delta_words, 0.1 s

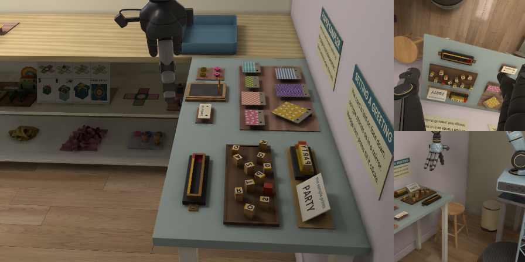R -80 414 846, 0 100 0, -10 0 99, 152, tips 0 -93 176, 30 120 161, 0 90 178, -30 120 161. Base. Camera 731, -2 56 83, 100 3 0

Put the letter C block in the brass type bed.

R right 0t500500500i500504496r500504496 B506500500
